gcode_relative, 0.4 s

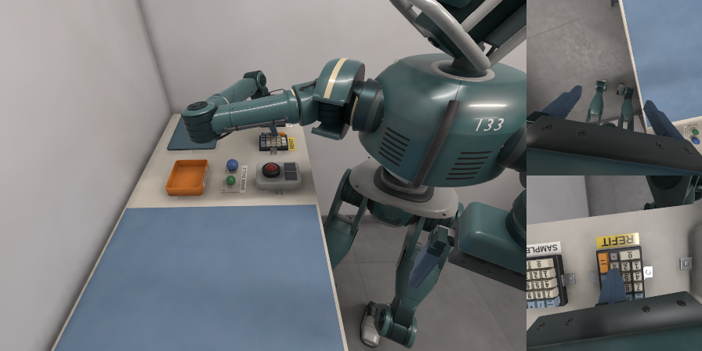R -105 -460 46, -17 26 -95, 80 59 2, 0. L 411 70 275, 0 0 -100, 0 -100 0, 110. Base. Camera 633 -68 586, -63 -39 -67, -50 87 -3

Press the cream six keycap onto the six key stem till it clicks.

T1 G91 G1 X2.0 Y-12.8 Z17.0 A-1.1 B-0.9 C0.4 S12.0
